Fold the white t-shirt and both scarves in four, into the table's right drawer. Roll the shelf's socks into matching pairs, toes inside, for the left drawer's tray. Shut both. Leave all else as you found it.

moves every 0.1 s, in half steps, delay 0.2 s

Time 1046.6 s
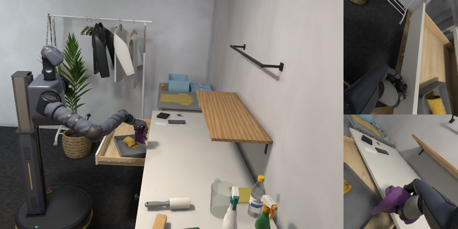C520 R459707709520597514580476555017t515530625i521562626m504561625r488556622l472558609e405666617 L379752779594529481507431428017t515468623i521438624m504436624r487438622l473437610e259705764

R485508549
R490510545502500498500e498506498
R491512547
R493516548502500498500
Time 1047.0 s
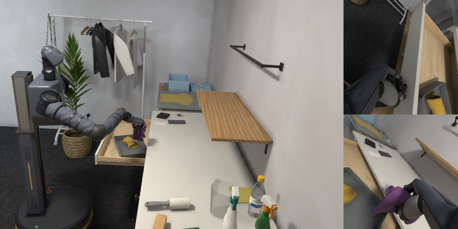C520 R456709719521597514580475555017t515530625i521562626m504561625r488556622l472558609e406669625 L379752779594529481507431428017t515468623i521438624m504436624r487438622l473437610e258705764

R493524548502500496500
R494528546
R494530542
R497532536500500498500
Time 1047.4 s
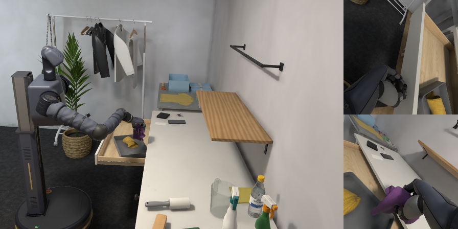C520 R455713728522596516579473554017t515530625i521562626m504561625r488556622l472558609e407673633 L379752779594529481507431428017t515468623i521438624m504436624r487438622l473437610e258705764

R497532530502500496500
R498532522
R499530514
R497530506e493508467
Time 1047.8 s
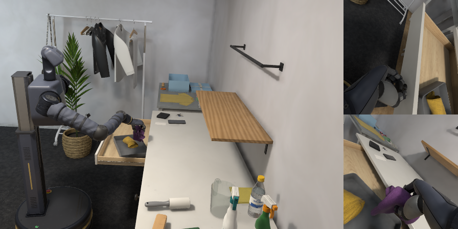C520 R454719734524596517579471554017t515530625i521562626m504561625r488556622l472558609e405677639 L379752779594529481507431428017t515468623i521438624m504436624r487438622l473437610e258705764

R500528504e493506465
R500526502e493508465
R500528504e491510467
R500530502e491512467
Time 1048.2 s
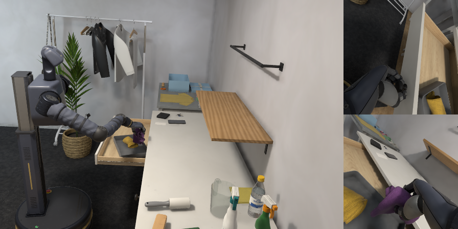C520 R454725735524596517579471554017t515530625i521562626m504561625r488556622l472558609e404679639 L379752779594529481507431428017t515468623i521438624m504436624r487438622l473437610e258705764

R500530504e491512467
R500530502e491512467
R500530502e491512469
R500532504e491512469
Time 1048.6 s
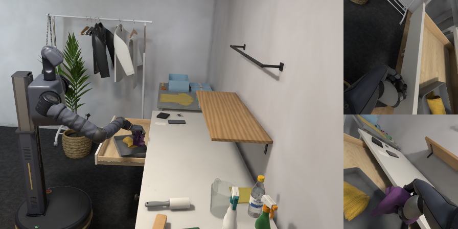C520 R454731735524596517579471554017t515530625i521562626m504561625r488556622l472558609e403682640 L379752779594529481507431428017t515468623i521438624m504436624r487438622l473437610e258705764

R502532504e491512471
R500532502e491512471
R500524504e493508469
hold
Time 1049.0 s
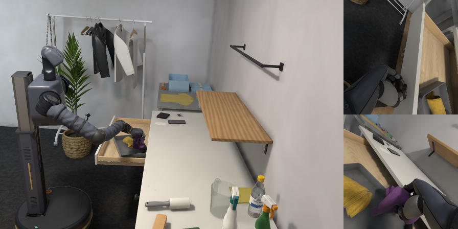C520 R454737735524596517579471554017t515530625i521562626m504561625r488556622l472558609e401685641 L379752779594529481507431428017t515468623i521438624m504436624r487438622l473437610e258704764

hold
R500502502
hold
hold
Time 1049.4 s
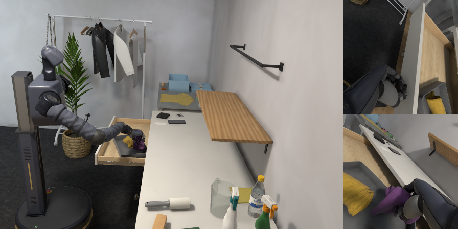C520 R454738735524596517579471554017t515530625i521562626m504561625r488556622l472558609e401685641 L379752779594529481507431428017t515468623i521438624m504436624r487438622l473437610e258705764

hold
hold
hold
hold
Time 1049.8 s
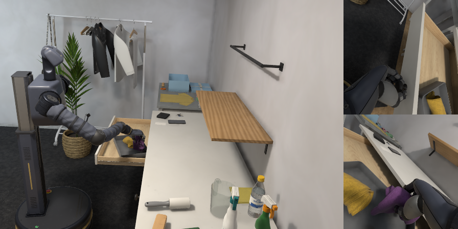C520 R454738735524596517579471554017t515530625i521562626m504561625r488556622l472558609e401685641 L379752779594529481507431428017t515468623i521438624m504436624r487438622l473437610e258705764

hold
R500508502
R498512502
R496512500
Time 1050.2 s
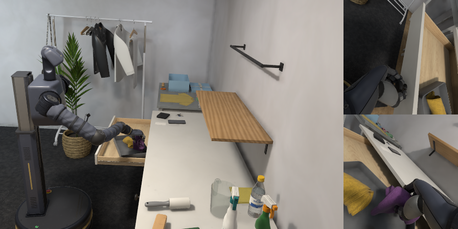C520 R454738735524596517579471554017t515530625i521562626m504561625r488556622l472558609e400686641 L379752779594529481507431428017t515468623i521438624m504436624r487438622l473437610e258705764

R494512499
R494512497
R494512499
R494512499
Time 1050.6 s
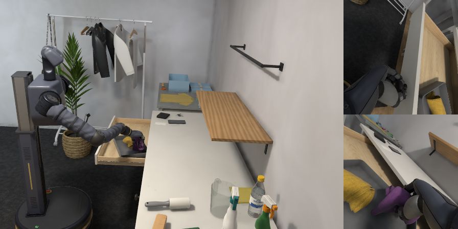C520 R453741734524596517579471554017t515530625i521562626m504561625r488556622l472558609e399687640 L379752779594529481507431428017t515468623i521438624m504436624r487438622l473437610e258705764

R494512497
R494510495498500502500
R492510495
R492512497
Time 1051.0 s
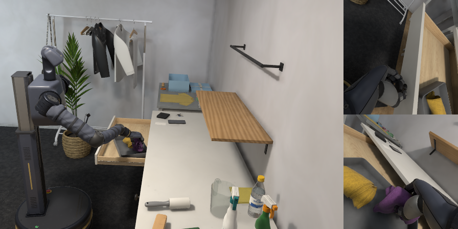C520 R452742733524596516579471554017t515530625i521562626m504561625r488556622l472558609e399688639 L379752779594529481507431428017t515468623i521438624m504436624r487438622l473437610e258705764

R490512495498500502500
R492510495
R492512495498500502500
R490514495498500504500
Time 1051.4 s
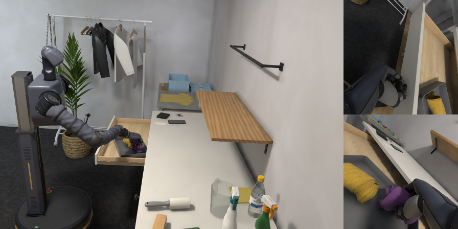C520 R450744731523596515579473555017t515530625i521562626m504561625r488556622l472558609e398689638 L379752779594529481507431428017t515468623i521438624m504436624r487438622l473437610e258705764

R488512495498500504500
R488512495497500506500
R490514495495500506500
R491516493496500504500
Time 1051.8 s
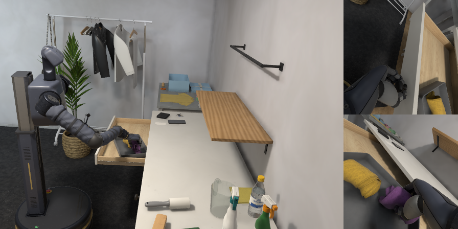C520 R447746729520597514580476555017t515530625i521562626m504561625r488556622l472558609e398689637 L379752779594529481507431428017t515468623i521438624m504436624r487438622l473437610e258705764

R489516493496500504500
R489514493495500506500
R490514495e501490464
R490514495498500504500e501492464
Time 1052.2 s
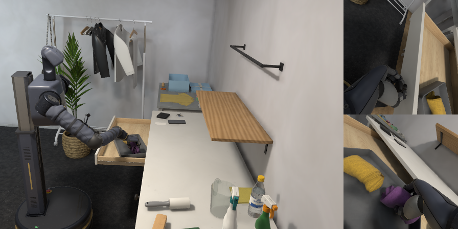C520 R445749727516598511581480556017t515530625i521562626m504561625r488556622l472558609e397689636 L379752779594529481507431428017t515468623i521438624m504436624r487438622l473437610e258705764

R490512495498500504500
R492510497498500504500
R492512497496500504500
R492512495496500504500
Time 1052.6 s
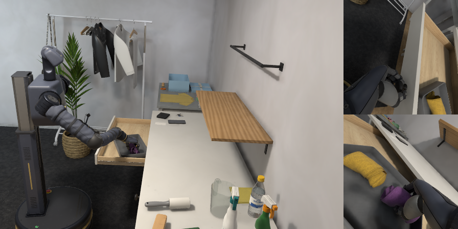C520 R443751726514599510581483556017t515530625i521562626m504561625r488556622l472558609e398689635 L379752779594529481507431428017t515468623i521438624m504436624r487438622l473437610e258705764

R492512495498500504500
R492512495498500504500
R492510497498500504500
R492510497498500504500
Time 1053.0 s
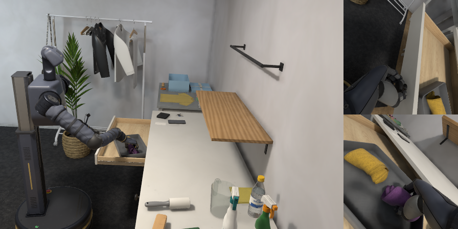C520 R441753724511599507581487556017t515530625i521562626m504561625r488556622l472558609e398689634 L379752779594529481507431428017t515468623i521438624m504436624r487438622l473437610e258705764

R494512497496500504500
R496510498498500504500
R498508500
hold
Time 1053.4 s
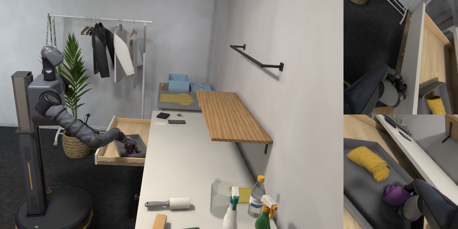C520 R440754723509599506582489557017t515530625i521563626m504562625r488556622l472558609e398689634 L379752779594529481507431428017t515468623i521438624m504436624r487438622l473437610e258705764

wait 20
Rr500500499
R500506502498500502500t500500499i500500499m500501500r500504500l500504500
Rt500496500i500505500m500506501r500509499l500509500
R502504502t500498500i500503500m500504501r500509500l500508500
R502502502498502502500t500493500i500508500m500509500r500512500l500509500
R504502504t500496500i500505500m500506500r500506500l501506500
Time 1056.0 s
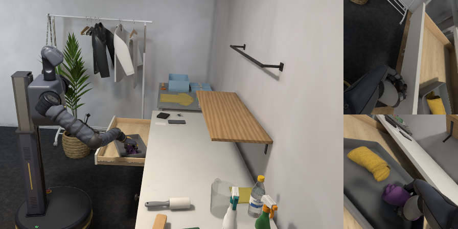C520 R440754723508600506582490557022t515528624i521565626m504564625r488562621l472564609e398689634 L379752779594529481507431428017t515468623i521438624m504436624r487438622l473437610e258705764

Rt500495500i500508500m500509500r500506500l501508500
R504500504i500503500m500503500l500505500
R504500504500498502500t500496500i500503500m500503500r500505500l500505500
R503502506l500504500
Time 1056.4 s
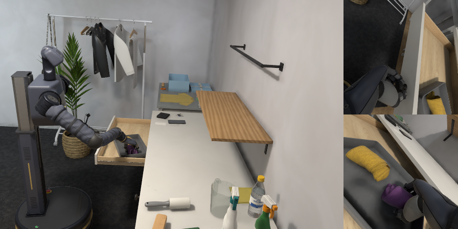C520 R440754723507600505582491556035t515523625i521573626m504573625r488571622l473573609e398688635 L379752779594529481507431428017t515468623i521438624m504436624r487438622l473437610e258705764

R501502506498500502500t500495500i500503500m500503500r500505500l500505500
R503502506
R505502507498500502500t500495500i500505500m500504500r500505500l500504500
R505502507t500497500i500503500r500503500
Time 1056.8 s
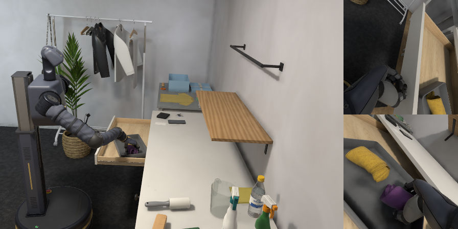C520 R441753724506600504582493557042t515518625i521575626m504576625r488576622l472578609e399688636 L379752779594529481507431428017t515468623i521438624m504436624r487438622l473437610e258705764

R505502507498500502500t500495500i500505500m500505500r500505500l500505500
Rt500497500i500503500m500503500r500502500l500503500
R504502504498500502500t500495500i500505500m500505500r500505500l500504500
R504504504t500497500i500503500m500503500r500503500
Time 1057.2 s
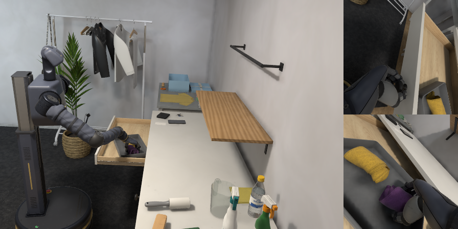C520 R442753725505600503582494557052t515513625i521580626m504580625r488581622l472583610e399687638 L379752779594529481507431428017t515468623i521438624m504436624r487438622l473437610e258705764

R503504506500500502500t500494500i500506500m500506500r500506500l500505500
R501504506500500502500t500497500i500503500m500503500r500503500
R502502504498500502500t500494500i500506500m500506500r500506500l500505499
R502502504498500502500
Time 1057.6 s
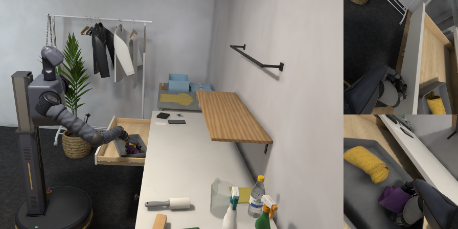C520 R443753725503600502582496557062t515508625i521585626m504585625r488586622l472588609e400686639 L379752779594529481507431428017t515468623i521438624m504436624r487438622l473437610e258705764

R502502504498500502500t500493500i500507500m500507500r500507500l500505498
Ri500504500m500504500r500504500
R502504502498500502500t500494500i500506500m500506500r500506500l500505498 Lm501516490
Rt500495500i500505500m500505500l500505498
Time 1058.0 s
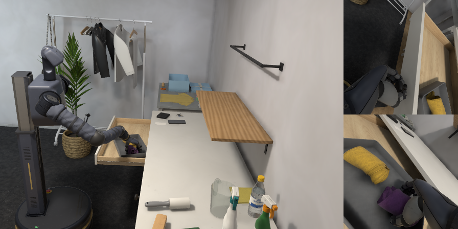C520 R443753725502600501582498557075t515502625i521592626m504592625r488593622l472593608e400686639 L379752779594529481507431428017t515468623i521438624m504436624r487438622l473437610e258705764

R502504502500500502500t500494500i500506500m500506500r500506500l500506497
R500502504500500502500t500495500i500504500m500505500r500505500l500505498
R502502504498500502500t500496500i500504500m500505500r500505500l500504498
Rt500497499i500503499m500504499r500504500l499505498
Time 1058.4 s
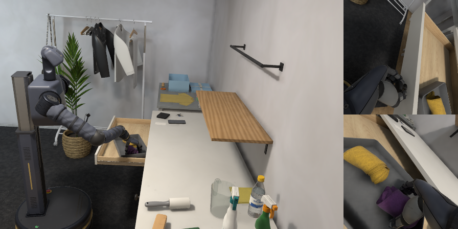C520 R443753725501600501582499557089t515495625i521599626m504598625r488599622l472597606e400686640 L379752779594529481507431428017t515468623i521438624m503436624r487438622l473437610e258705764

R500502502m500503500
Rt500498500i500502500r500502500l500502499
R500500502
R500498504
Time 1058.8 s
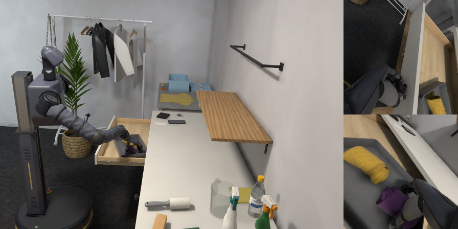C520 R443753725500600500582500557096t515491624i521602625m504603625r487603622l472601604e401685640 L379752779594529481507431428017t515468623i521438624m503436624r487438622l473437610e258705764

R500494504
R500490502
R502486502
R502482502
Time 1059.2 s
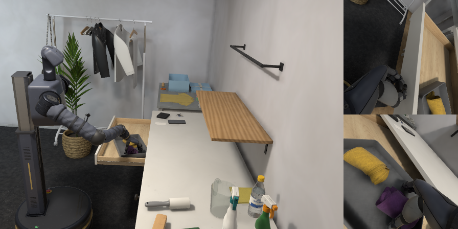C520 R443752725500600500582500557096t515490624i521604625m504603625r487604622l472603603e401685640 L379752779594529481507431428017t515468623i521438624m503436624r487438622l473437610e258705764

R500480502
R498478502
R500476504e508480463
R500474504
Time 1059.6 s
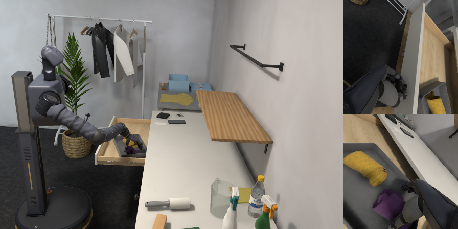C520 R443747725500600500582500557096t515490624i521604625m504603625r487604622l472603603e402683639 L379752779594529481507431428017t515468623i521438624m503436624r487438622l473437610e258705764

R500474502500500500500
R498472502502500498500
R496470500502500496500
R492470497503500494500
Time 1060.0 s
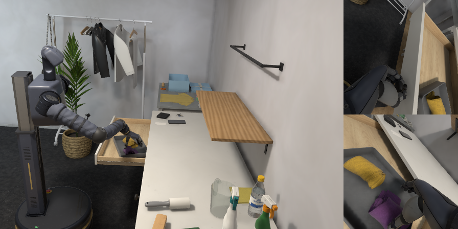C520 R443741725501600500582499557096t515490624i521604625m504603625r487604622l472603603e404680637 L379752779594529481507431428017t515468623i521438624m503436624r487438622l473437610e258704764

R488468497505500494500
R486464495505500494500
R487462493505500494500
R487464493503500494500
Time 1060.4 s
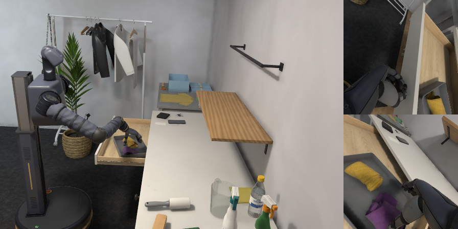C520 R441733724505600503582494557096t515490624i521604625m504603625r487604622l472603603e404678633 L379752779594529481507431428017t515468623i521438624m503436624r487438622l473437610e258705764

R490480497502500496500e497486451
R496494502
hold
hold
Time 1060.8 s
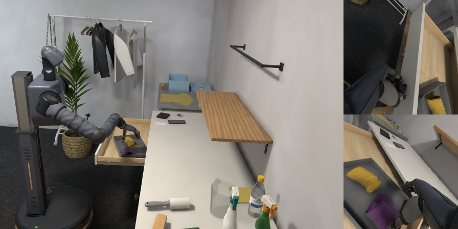C520 R439727722508599506582490557096t515490624i521604625m504603625r487604622l472603603e404676630 L379752779594529481507431428017t515468623i521438624m503436624r487438622l473437610e258704764

hold
hold
R502504504
hold
R502504504
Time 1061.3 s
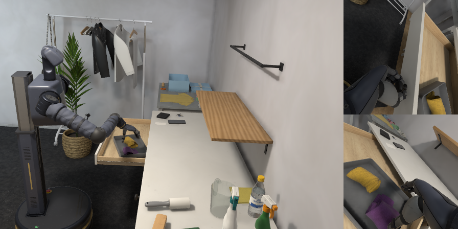C520 R439727722508599506582490557096t515490624i521604625m504603625r487604622l472603603e404676630 L379752779594529481507431428017t515468623i521438624m503436624r487438622l473437610e258704764

hold
R500504504
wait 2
R496506502t500504501i500497501r500497500l500498501
R494510501498502500500t500509502i500494501m500498500r500494500l500496502
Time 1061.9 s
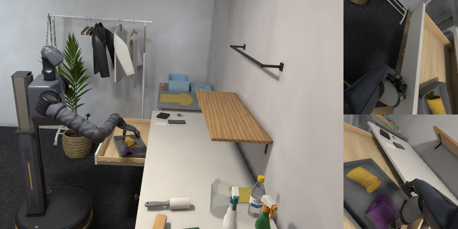C520 R439727722508599506582490557096t515490624i521604625m504603625r487604622l472603603e404676630 L379752779594529481507431428017t515468623i521438624m503436624r487438622l473437610e258704764

R492512499t500505501m500495500r500496500l500497502
R492512501t500504500i500496500r500496500l500499501
R492512501t500502499i500497499m500495500r500496500l500499501
R494512501i500497500m500495500r500496500l500496502
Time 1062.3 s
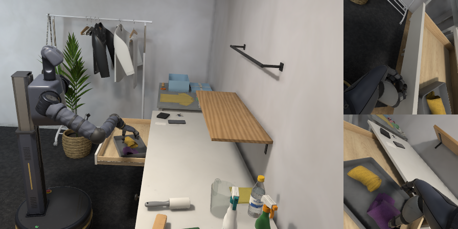C520 R437729722508600505582490556087t515497625i521597626m504599625r487599622l472600605e404678630 L379752779594529481507431428017t515468623i521438624m503436624r487438622l473437610e258704764

R494510499500502500500t500503500i500496500m500495500r500496500
R492510499t500505500i500495500m500495500r500496500l500496502
R492512501t500505500m500495500r500496500l500496502
R494512501t500504500i500496500m500495500r500496500l501496502 Lt502468485
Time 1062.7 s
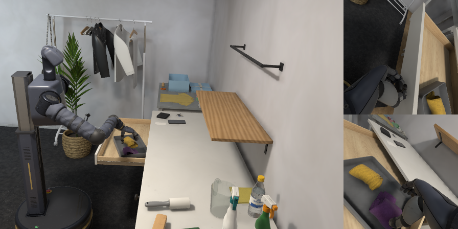C520 R436730721508599505583490555078t515500625i521592626m504594625r488594622l472596607e403679629 L379752779594529481507431428017t515468623i521438624m503436624r487438622l473437610e258704764

R494510501t500504500i500495500m500495500r500496500l501496502
R494510499500502500500t500504500m500495500r500496500l500496501
R494512499t500504500i500496500m500495500r500495500l500495501
R494512501t500504500i500495500m500495500r500495500l500495500
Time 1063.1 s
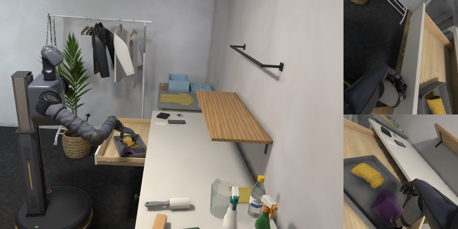C520 R434732721509599505583490555067t515506624i521586625m504588625r488589622l473590609e402680629 L379752779594529481507431428017t515468623i521438624m503436624r487438622l473437610e258704764

R496512502t500504500i500495500m500495500r500495500l500495500
R496512502t500504500i500495500m500495500r500495500l500496500
R496512500500502500500t500504500i500495500m500495500r500495500l500496500
R494510499t500504500i500495500m500495500r500495500l500495500
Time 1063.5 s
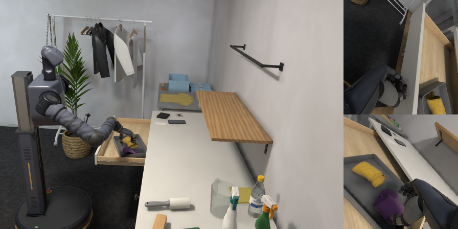C520 R433734720509599505583490555056t515510624i521581625m504582625r488583622l473583609e401682628 L379752779594529482507431428017t515468623i521438624m503436624r487438622l473437610e258704764

R494510501t500504500i500496500m500495500r500495500l500495500
R496512502t500504500i500495500m500495500r500495500l500495500
R496512500t500504500m500496500r500495500
R496510500t500504500i500495500m500495500r500495500l500496500
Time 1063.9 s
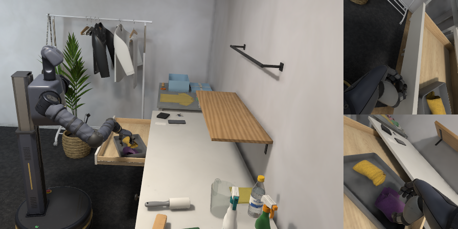C520 R432736720509599506584490554046t515515624i521576626m504575625r488577622l473578609e400683628 L379752779594529482507431428017t515468623i521438624m503436624r487438622l473437610e258704764

R494510501t500505500r500496500l500497500
R494512501t500505500i500495500m500495500r500495500l500495500
R496512500t500505500m500497500
R498512500t500505500i500495500m500496500r500495500l500495500
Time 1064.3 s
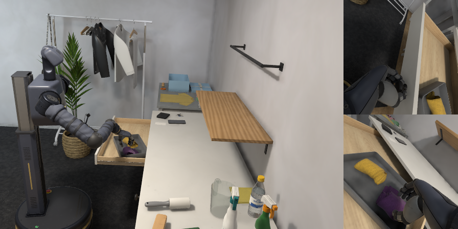C520 R431738719509599506584490554036t515520625i521570626m504570625r488571622l473573609e400684627 L379752779594529482507431428017t515468623i521438624m503436624r487438622l473437610e258704764

R498512500t500505500i500497500
R496512500t500505500i500496500m500495500r500496500l500496500
R496512500t500505500r500497500l500497500
R498512502t500505500i500497500m500496500r500497500l500497500
